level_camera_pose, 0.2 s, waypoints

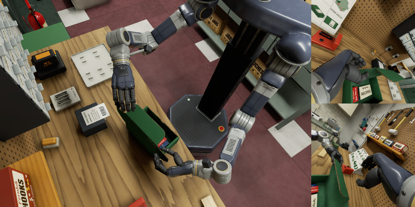R -56 704 374, 9 85 -53, 14 -53 -83, 45, tips 15 18 125, 21 78 126, 4 78 126, -12 78 122, -28 73 109. L 59 850 233, -63 21 75, 71 -22 67, 22, tips 15 -28 124, 21 -65 125, 4 -66 125, -12 -66 122, -27 -69 109. Base. Camera 1899, 4 88 47, 100 -5 0
R486676344509585447514447417045t500500500i500500500m500500500r500500500l500500500 L515712308437521575571478567022t500500500i500500500m500500500r500500500l500500500 B500500500

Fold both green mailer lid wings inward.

R482675347514584448500447415027t500509500i500488500m500488500r500488500l500495500 L515712308437521575571478567016t500493499i500504499m500503499
